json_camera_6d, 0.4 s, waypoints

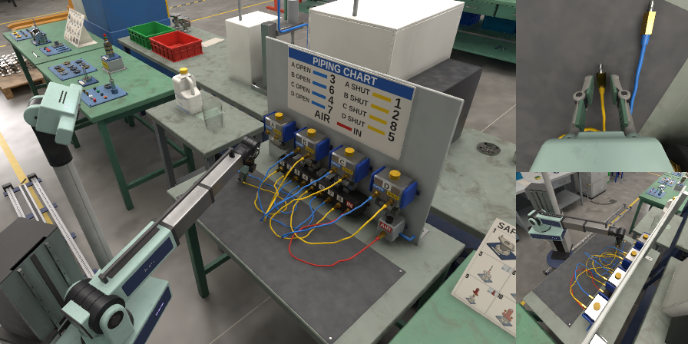R -76 40 1779, -18 69 70, 49 -55 68, 28. Base. Camera 1125, -4 -79 -61
{"arm": {"position": [-0.076, 0.040, 1.779], "rotation": [-0.850, -0.468, 0.243, 0.494, -0.547, 0.676], "gripper": 0.028}, "base": [0.000, 0.000, 0.000]}

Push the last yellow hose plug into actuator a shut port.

{"arm": {"position": [-0.076, 0.041, 1.780], "rotation": [-0.849, -0.469, 0.245, 0.497, -0.547, 0.674], "gripper": 0.000}, "base": [0.000, 0.000, 0.000]}
